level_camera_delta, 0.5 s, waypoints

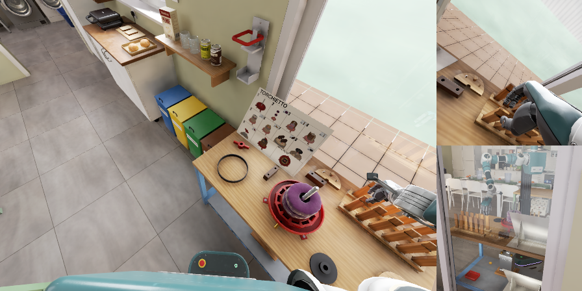R 592 646 215, -1 100 0, 74 1 67, 25, tips 15 27 124, 24 66 126, 6 66 125, -10 40 66, -21 39 59. Base. Camera 822, 0 81 58, 100 0 0

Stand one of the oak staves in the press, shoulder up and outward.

R501532500500503499481t500509501i500488500m500490500r500500500l500500500
